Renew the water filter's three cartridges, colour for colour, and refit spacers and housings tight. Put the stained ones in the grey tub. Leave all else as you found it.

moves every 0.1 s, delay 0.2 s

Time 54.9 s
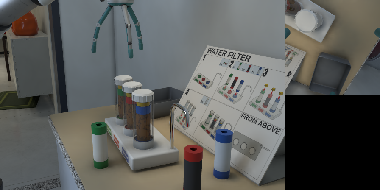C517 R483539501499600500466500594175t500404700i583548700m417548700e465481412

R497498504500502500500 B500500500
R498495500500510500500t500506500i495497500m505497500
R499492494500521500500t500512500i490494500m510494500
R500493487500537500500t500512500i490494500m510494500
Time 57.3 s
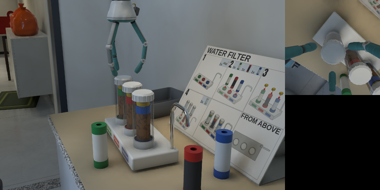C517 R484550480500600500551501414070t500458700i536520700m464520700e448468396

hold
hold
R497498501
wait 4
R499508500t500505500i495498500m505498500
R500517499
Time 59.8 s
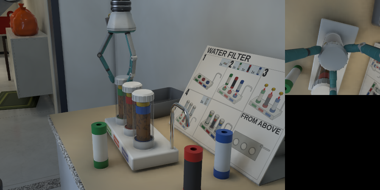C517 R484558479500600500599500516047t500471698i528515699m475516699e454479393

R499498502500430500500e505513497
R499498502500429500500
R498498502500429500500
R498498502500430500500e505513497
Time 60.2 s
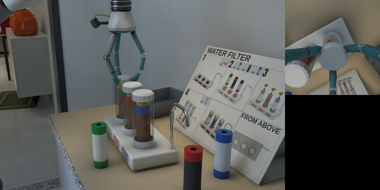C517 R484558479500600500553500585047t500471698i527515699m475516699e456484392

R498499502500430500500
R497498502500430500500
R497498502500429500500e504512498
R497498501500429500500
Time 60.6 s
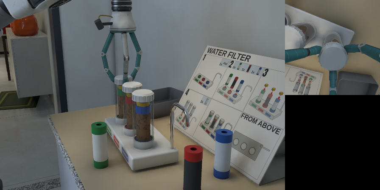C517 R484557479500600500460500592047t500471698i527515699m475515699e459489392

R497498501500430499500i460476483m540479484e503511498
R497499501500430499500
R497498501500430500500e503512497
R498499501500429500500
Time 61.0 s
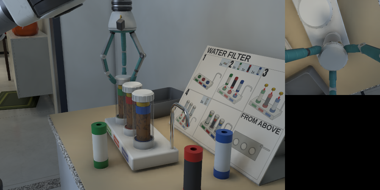C517 R484557479500600500405500530047t500471698i527516699m474515699e460493391

R498498501500429500500e503510499
R498498500500431500500
R498499500500439500500
R498499500500450500500e501508497
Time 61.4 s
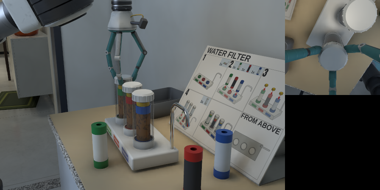C517 R484557479499600500415499447047t500471698i527516699m474515699e462496392

R498499500500468499500
hold
hold
hold
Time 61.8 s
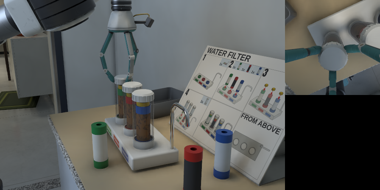C517 R484557479500600500446500416047t500471698i527516699m474515699e462498392

Rt500530491i460476483m541481484
Rt500523494i469481489m531485489
R499499500500501500500t500508498i489493497m511495497
R499499500500503500500t500499500i501500500m499500500
R499499500500505500500t500499500i501501500
R499499500500509500500t500499500i501501500m499501500
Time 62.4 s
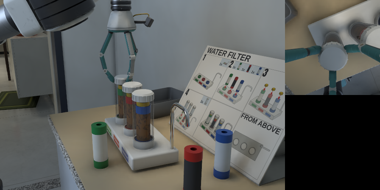C517 R484557479500600500447500415050t500469698i528516699m473516699e462498392

R499499500500518500500t500499500i501501500m499501500
R499499501500529500500t500496500i504503500m495503500
R498499501500546500500t500494500m494502500e497495498
R498499501500560500500t500495501m496501500
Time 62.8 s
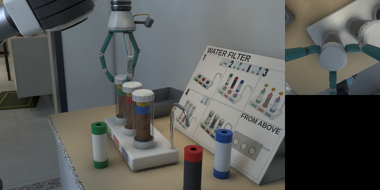C517 R484557479500600500431500428056t500466699i530517699m471518699e462497392

R498498501500569500500t500498501e495489498
R499498501500572500500
R499499501500573500500
R498499501500573500500e495490499
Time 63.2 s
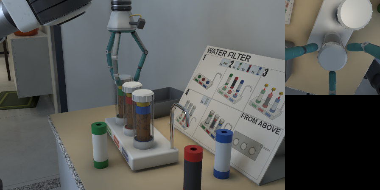C517 R484557479500600500400500497064t500462700i533519699m467519699e460494391

R499499501500573500500
R498498501499573500500
R498499501499573500500e495489499
R499499501500573500500
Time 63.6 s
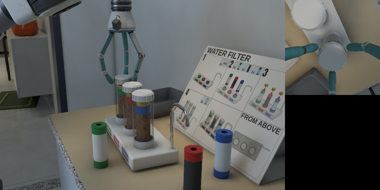C517 R484557479500600500435500576064t500462700i533519699m467519699e459490391

R499499500500573500500e494489499
R498499500500574500500
R499499501500574500500e494488501
R499498501500573500500
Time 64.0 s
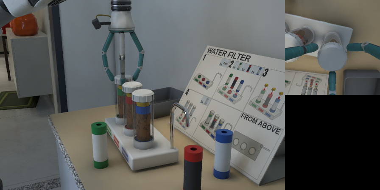C517 R484557479500600500518500598064t500462700i533519699m467519699e457486392

R499498501500573500500e493487500
R498499500500573500500
R499499501500573500500e493486502
R498499501499573500500
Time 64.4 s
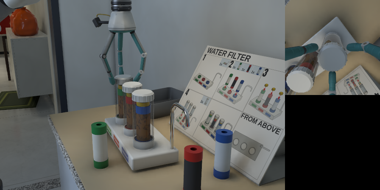C517 R484557479500600500582500557064t500462700i533519699m467519699e456482392

R499498501500573500500e492485503
R498498500500572500500
R499498500500564499500
R499499500500553500500e493488502
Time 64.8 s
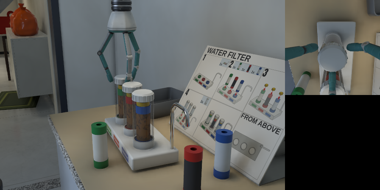C517 R484557479499600500596501471064t500462700i533519699m467519699e453477394

R499499501500534500500
hold
R498499501
hold
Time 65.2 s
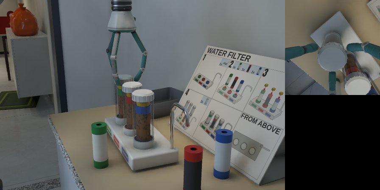C517 R484557479499600500563501422064t500462700i533519699m467519699e450471395

hold
R499499501500498500500t500503500i498499500m502499500
R499499501500495500500t500505500i493496500m507496500
R499499500500489500500t500505500i496498500m508496500
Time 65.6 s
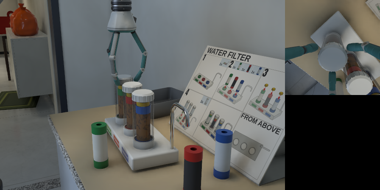C517 R484557479500600500563501422063t500462700i533519699m467519699e450471395

R498498500500482500500t500505500i496497500m504498500
R498498501500470499500t500505500i501500500m499501500
R499499501500458499500t500506498i492495498m508497498
R499499501500445500500t500512496i482489495m519491495e507515495
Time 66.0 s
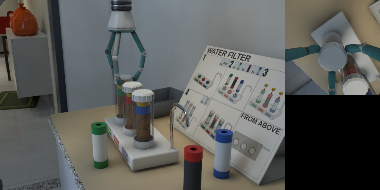C517 R484557479499600500574501433054t500467700i529517700m471516700e451473395

R499499500500437500500t500517495i477486493m526486492
R499498500500432500500i478487494m525487493e507515497
R499498501500430500500m524488493
R499498501500429500500
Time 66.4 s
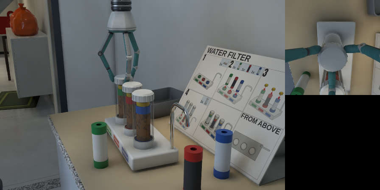C517 R484557479500600500600500504049t500470698i527515699m472515699e454478393

R499498501500429500500e506515496
R499498501500429500500
R499498501500430500500e505512498
R499498501500430500500
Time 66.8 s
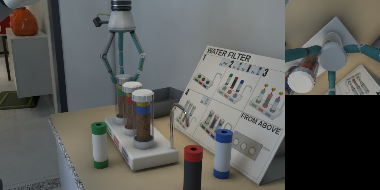C517 R484557479500600500562500578049t500469698i526515699m472514699e456483392

R499498501500430500500i478489493
R499498501500429500500e505513498
R499498501500429500500
R498498501500429499500e503511497
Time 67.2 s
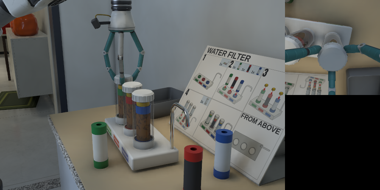C517 R484557479499600500481500598049t500470698i526516699m472514699e458488392

R498498501500430499500
R498498501500430500500e503511497
R498498502500429500500
R498498502500429500500e503510498
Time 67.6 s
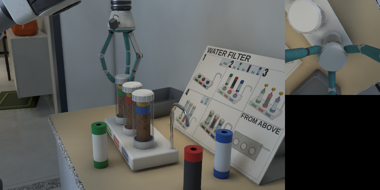C517 R484557479500600500419500559049t500470698i526516699m472514699e459491391

R498498501500429500500
R498498501500430500500
R498498501500431500500m525489493e503512498
R498498501500439500500
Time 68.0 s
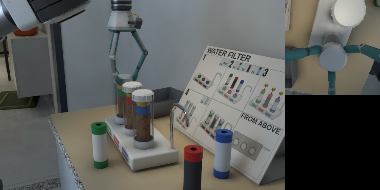C517 R484557479499600500406499467049t500470698i526516699m472514699e461495392

R498498501500449500500
R498498501500468500500
hold
hold
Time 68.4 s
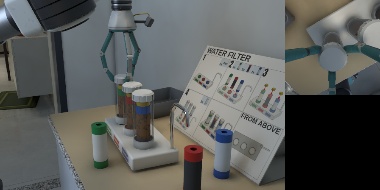C517 R484557479499600500444499417049t500470698i527516699m473515699e462498392

hold
hold
R498499501500501500500t500508498i488494497m513494497
R498499501500503500500t500501500i500500501m500500501
R498499501500511500500t500499500i501500500m499500500e497499495
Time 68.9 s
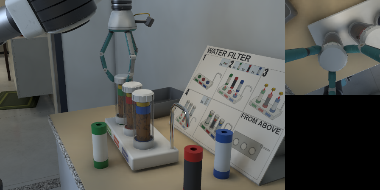C517 R484557479500600500447499415049t500470698i527516699m472515699e463498392

R498499500500522500500t500498500i501501500m499500500
R498499500500540500500t500498500m498500500
R499499500500555499500t500498500i501502500m498501500e496494497
R499499501500564499500t500497500i502502500m497502500
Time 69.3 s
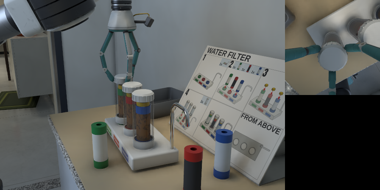C517 R484557479499600500428499431055t500466699i530517699m471516699e462497392

R499498501500567500500i503502500e495491497
R498499501500568500500
R499499501500569500500t500499501m499501500e495490498
R498499501500569500500t500499501i501500500m499501500
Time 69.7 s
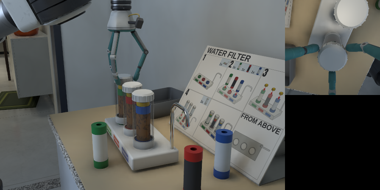C517 R484557479500600500400500503061t500463699i532519699m468518699e461494391

R499498501500568500500e495489499
R498499501500568500500t500499500
R499498500500568500500e495490500
R498499501500569500500
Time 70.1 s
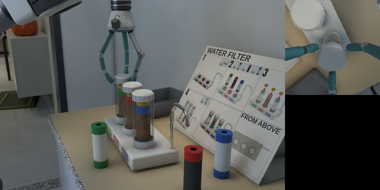C517 R484557479500600500435500576062t500462700i533519699m467519699e459490392

R499499500500569500500e495490500
R499499501500569500500
R499498501500568500500e494489499
R498498500500568500500
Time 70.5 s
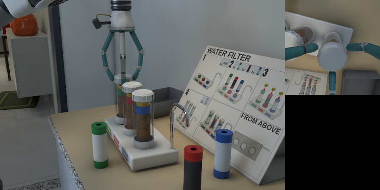C517 R484557479500600500514500599063t500462699i533519699m467519699e457486392

R499499500500568500500e493488500
R498499501500568500500
R498499501500569500500
R499498501500569500500e494488502
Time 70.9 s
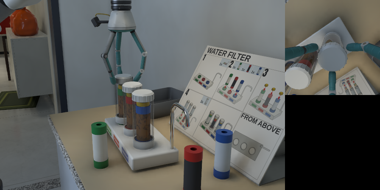C517 R484557479500600500582500557063t500462699i533519699m467519699e455481392

R499498500500569500500
R499498501500568500500e492485502
R498499501500567500500
R499499501500559500500
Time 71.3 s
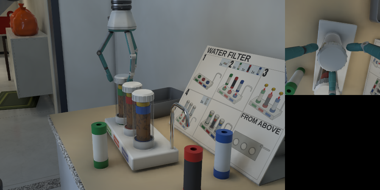C517 R484557479500600500599500487063t500462699i533519699m467519699e453478393

R499499500500549500500e494490502
R498499500500531500500
hold
R498499501
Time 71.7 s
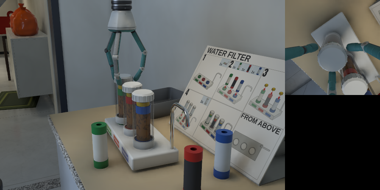C517 R484557479499600500565501424063t500462699i533519699m467519699e451472395

hold
hold
R499499501500498500500t500505500i496498500m504498500
R499498501500495500500
R499499501500489500500t500505500i496498500m504498500
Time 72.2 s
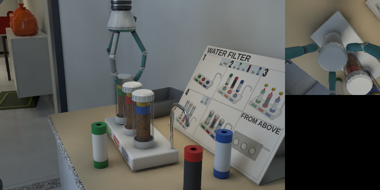C517 R484557479499600500562501422063t500462699i532519699m467519699e450472395

R498499501500481499500t500505500i496498500m504498500
R498499500500469499500t500505500i496497500m501500500
R498498500500458500500t500504499i495496499m506498499e505511496
R499499500500446500500t500510497i486491496m515492496
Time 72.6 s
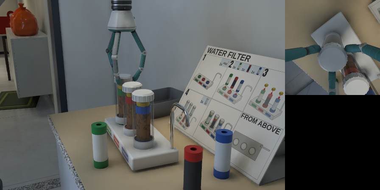C517 R484557479500600500574500433053t500468700i528517700m470516700e451474394

R499499500500437500500t500517495i478487493m523487493
R499498500500432500500t500518495i477486493m524487493e507517494
R499498501500430500500
R499498501500430500500t500517496e506514497
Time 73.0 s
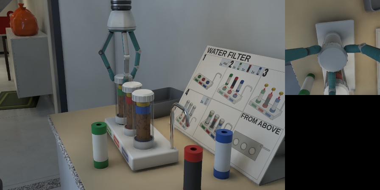C517 R484557479500600500600500493050t500470699i527516699m472515699e454479393

R499498501500429500500i477487493
R499498501500429500500e506514497
R499498501500429500500
R499498501500430500500e505513497
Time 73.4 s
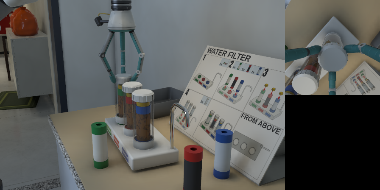C517 R484557479500600500578500563050t500470699i527516699m472515699e456482392

R499498501500430500500
R499498501500430500500e504512497
R499498502500429500500
R498498502500429500500e504511498
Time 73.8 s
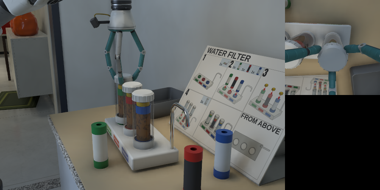C517 R484557479500600500492500600050t500470699i527516699m472515699e458488392

R498498502500429500500
R498498501500430500500
R498498501500429500500e504512499
R498498502500429500500
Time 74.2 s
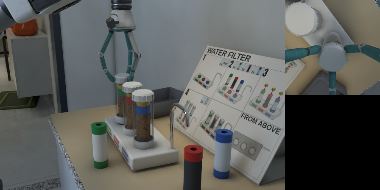C517 R484557479500600500419500559050t500469699i527516699m472515699e460492392

R498498501500429500500e502510497
R498498501500430500500
R498498501500431500500
R498498501500439500500e502509498
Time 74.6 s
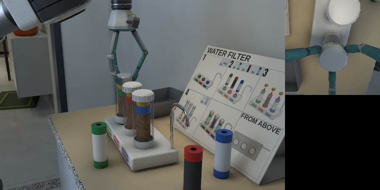C517 R484556479500600500403500477050t500470699i527516699m472515699e461495392

R498498501500450500500
R498498501500468500500
hold
hold
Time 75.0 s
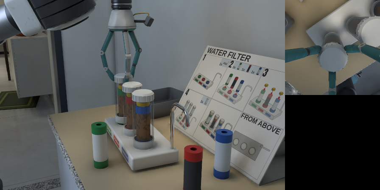C517 R484556479500600500441500419050t500470699i527516699m472515699e462498392

hold
hold
R498499500500501500500t500508498i488493497m512494497
R498498500500504500500t500499500i500500501m500500501
R498498500500512500500i501501500m499500500
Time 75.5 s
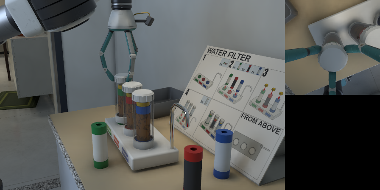C517 R484556479500600500447500415050t500470699i527516699m472516699e462498392

R498499501500522500500t500499500i501501500m499501500
R499499501500540500500t500499500i501501500m498501500e497496497
R499499501500555500500t500498500i502502500m497501500
R499499501500565500500t500496500i503502500m496502500e495491497
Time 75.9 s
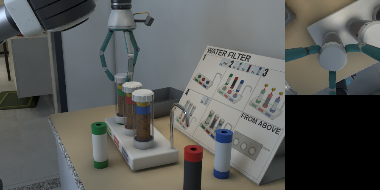C517 R484556479500600500433500426054t500467699i529517700m471516699e462497392

R498499500500568500500
R498499500500570500500t500497501i502501500
R498498501500570500500e495491498
R499498501499570500500t500499500
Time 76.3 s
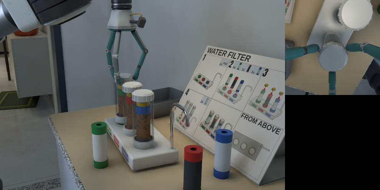C517 R484556479499600500401499483061t500464699i532519700m467518699e461495392

R499498501499570500500e495489499
R499499501499570500500
R498499500500569500500e494490497
R498499500500569500500
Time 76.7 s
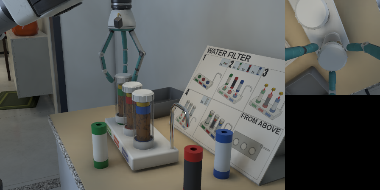C517 R484556479500600500430500572063t500462699i533519700m467518699e459490392

R498499501500570500500e494489499
R499499501500570500500
R499499501500570500500e494489500
R499498500500570500500
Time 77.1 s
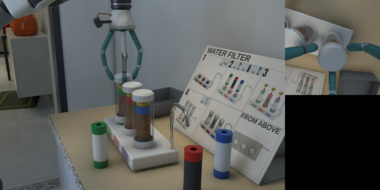C517 R484556479499600500497500600063t500462699i533519700m467518699e458487392

R498498500500570500500e494488501
R498499501499569500500
R499499501499569500500e493486502
R499499501500570500500
